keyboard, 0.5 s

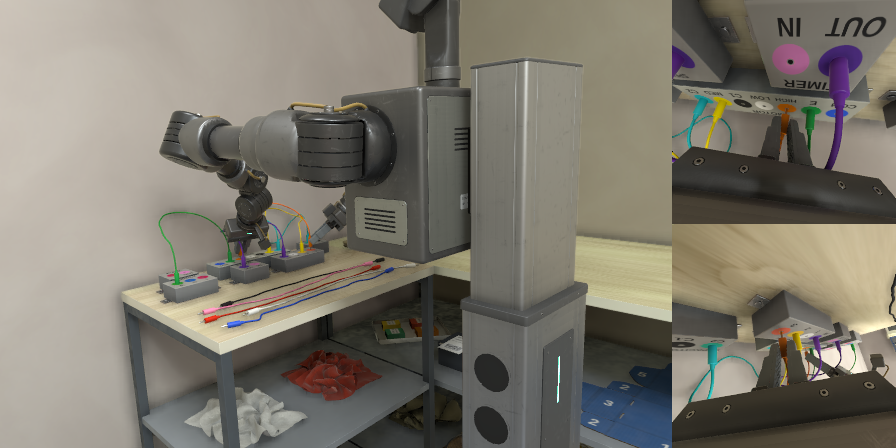R -83 311 1472, -77 63 -11, 15 0 -99, 10. L -287 310 1389, -34 71 62, -88 0 -48, 10. Base. Camera 380, -1 18 98, 100 5 0

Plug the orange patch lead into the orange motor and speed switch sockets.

R> f4 x10 L> f3 x10
